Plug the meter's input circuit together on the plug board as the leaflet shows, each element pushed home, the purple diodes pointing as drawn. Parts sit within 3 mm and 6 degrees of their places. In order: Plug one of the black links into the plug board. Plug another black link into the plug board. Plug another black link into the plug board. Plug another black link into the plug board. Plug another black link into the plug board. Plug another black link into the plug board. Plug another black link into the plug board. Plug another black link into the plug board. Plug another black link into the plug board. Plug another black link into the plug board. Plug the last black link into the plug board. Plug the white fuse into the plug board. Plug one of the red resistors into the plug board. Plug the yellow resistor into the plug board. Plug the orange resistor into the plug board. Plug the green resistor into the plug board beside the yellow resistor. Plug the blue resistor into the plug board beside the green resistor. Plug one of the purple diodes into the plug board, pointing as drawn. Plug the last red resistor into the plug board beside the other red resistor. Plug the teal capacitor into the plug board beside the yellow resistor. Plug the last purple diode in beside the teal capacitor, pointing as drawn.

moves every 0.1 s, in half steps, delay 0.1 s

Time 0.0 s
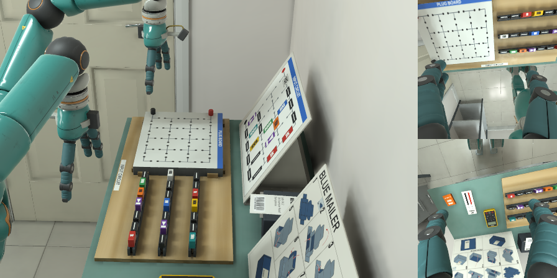C531 R441658475500600499516501599126t500425646i512574647m488574647e418618407 L469658585499600500485500401126t500575645i512426647m488426647e399620600

hold
B501503500
B505510500
B509518500
B511523500
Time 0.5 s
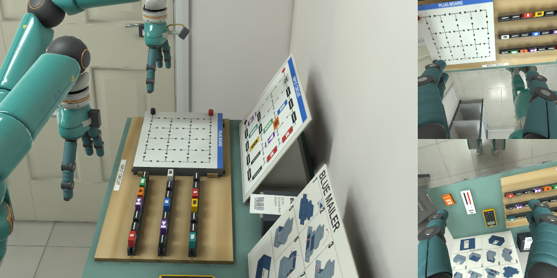C531 R444658478500600500516500599126t500425646i512574647m488574647e420617411 L471658588499600500485500401126t500575645i512426647m488426647e401620603

B511524500
B509519500
B505511500
hold
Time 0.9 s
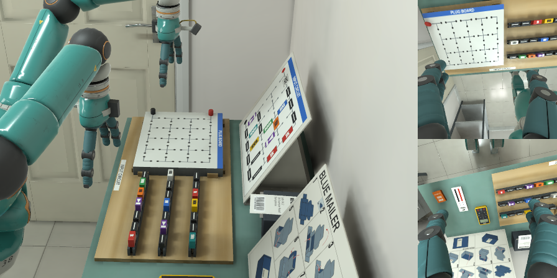C531 R449658487500600499516501599126t500425646i512574647m488574647e425618418 L477658597499600500485500401126t500575645i512426647m488426647e406620610

hold
hold
hold
hold
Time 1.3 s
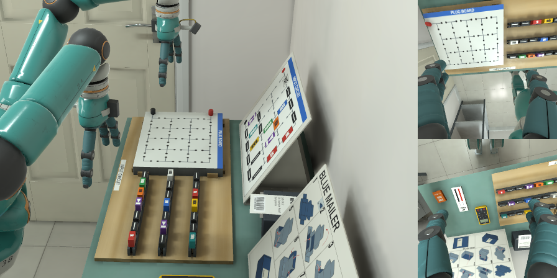C531 R449658486500600499516500599126t500425646i512574647m488574647e425618418 L476658596499600500485500401126t500575645i512426647m488426647e406620611

hold
hold
hold
L499500503500498500500
L499502506500494500500
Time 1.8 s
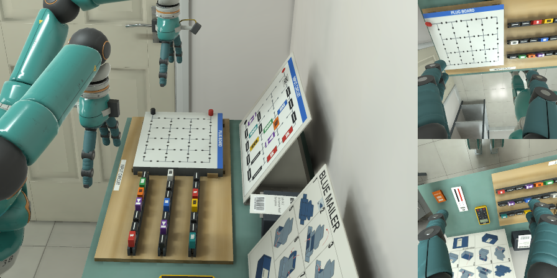C531 R449658486500600499516501599126t500425646i512574647m488574647e425618418 L476658597499600500485500401126t500575645i512426647m488426647e406620611

L500504510499488498500
L497506514496482498500
L496510519496478498500
L497514524496472498500e493522524
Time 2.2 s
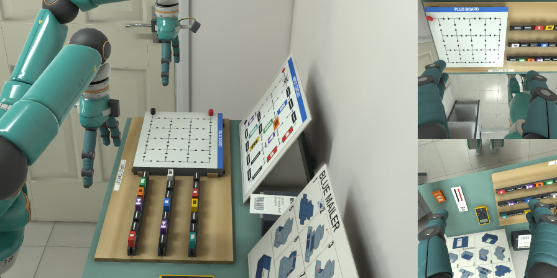C531 R449658486500600499516501599126t500425646i512574647m488574647e425618418 L476659600501600498498498400126t500575645i512426647m488426647e405622614

L497516524494466499500e495526528
L498520526493462500500e495528528
L500524524492458498500e495532528
L502530521492454498500e496536529
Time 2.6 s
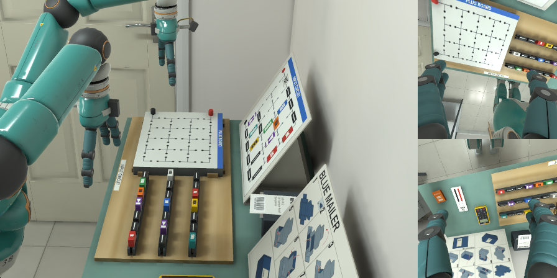C531 R449658486500600499516501599126t500425646i512574647m488574647e425618418 L475664605503600493526493404126t500575645i512426647m488426647e403629620

L505534518491452501500e501540530
L510536510491452504500e506542527
L514542503491450504500e513546525
L517544493491450504500e517550522
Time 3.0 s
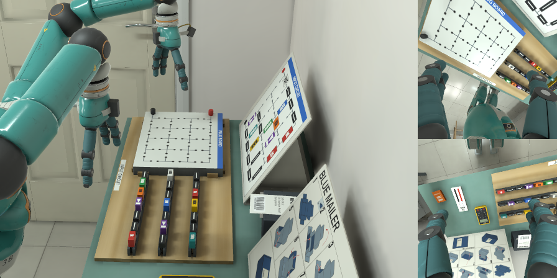C531 R449658486500600499516501599126t500425646i512574647m488574647e425617418 L477672607505599488560488421126t500575645i512426647m488426647e405638626

L520544484490450507500e524550517
L525544476490450507500e531548513
L530540465491450508500e536548507
L532538451493452507500e543544502
